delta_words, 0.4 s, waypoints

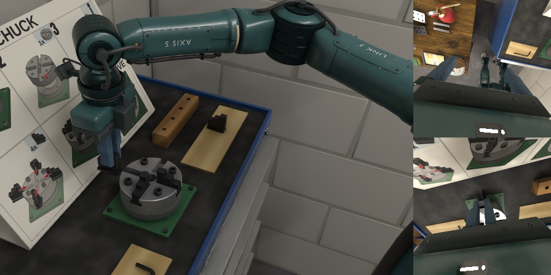R -136 466 520, 0 100 0, 37 0 93, 12. L -169 266 88, 0 100 0, 38 0 92, 110. Base. Camera 552, 4 63 78, 100 -6 0

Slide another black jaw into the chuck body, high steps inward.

R right 9 near 2 tipaway 0 close 12 L right 0
